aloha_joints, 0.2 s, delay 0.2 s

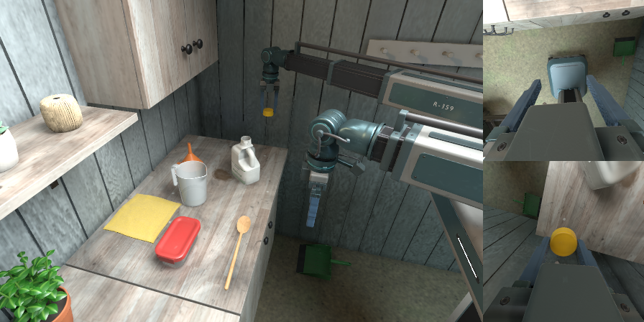R joints 34 166 178 0 -90 -136, 665 -592 1121, 0 0 -100, 98 21 0, 46. L joints -23 4 5 0 -90 23, 428 13 1122, 0 1 -100, 0 -100 -1, 80. Torso joints 871. Camera 458 583 1632, 23 -80 -55, -96 -27 0
[-0.395, 0.004, 0.005, -0.007, -1.572, 0.395, 1.00, 0.599, 0.166, 0.178, -0.004, -1.567, -2.377, 0.58, 0.871]

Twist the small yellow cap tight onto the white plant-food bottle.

[-0.395, 0.004, 0.005, -0.007, -1.572, 0.395, 1.00, 0.500, 0.160, 0.172, -0.005, -1.568, -2.533, 0.45, 0.871]
